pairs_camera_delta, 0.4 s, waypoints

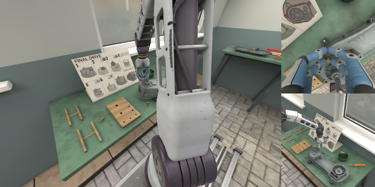R 15 -119 710, 2 73 68, 100 -8 6, 0, tips 18 -9 145, 18 7 145, -18 13 146, -18 -12 146. Base. Head -39 40. Camera 490, 0 -77 -64

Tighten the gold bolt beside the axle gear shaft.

position x=+10 y=+1 z=-1 rotation rx=+1.6 ry=+27.5 rz=+20.8 grip=+17 thumb thumb_x=+0 thumb_y=-8 thumb_z=+1 index index_x=+0 index_y=+10 index_z=+2 middle middle_x=+0 middle_y=+4 middle_z=+0 ring ring_x=+0 ring_y=-4 ring_z=+0 | base forward=+0 left=+0 turn_left=+0.0
